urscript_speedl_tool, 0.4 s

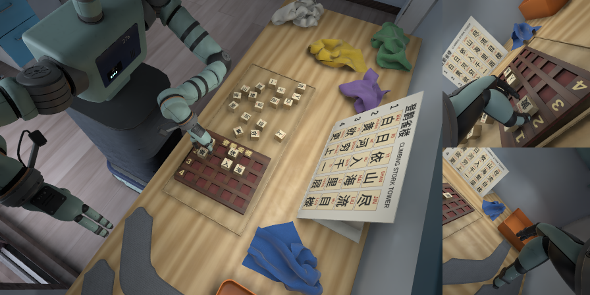R -264 496 125, 0 100 0, 87 0 -48, 81, tips 13 -10 103, 18 89 104, 3 90 105. L -67 765 417, -1 100 -1, -89 0 45, 23, tips 13 -15 104, 13 -63 106, 6 -37 56. Base. Camera 1580, -1 87 48, 100 1 0

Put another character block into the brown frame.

speedl(in_tool([0.000, 0.000, 0.000, 0.00, 0.00, 0.00]), a=5) # right
rq_move(0) # right
set_thumb([0.000, 0.000, 0.000]) # right
set_index([0.000, 0.000, 0.000]) # right
set_middle([0.000, 0.000, 0.000]) # right
speedl(in_tool([-0.116, -0.062, -0.051, 0.00, 0.00, -0.54]), a=5) # left
rq_move(183) # left
set_thumb([0.000, 0.000, 0.000]) # left
set_index([0.000, 0.000, 0.000]) # left
set_middle([0.000, 0.001, 0.008]) # left
set_base([0.000, 0.000, 0.000])
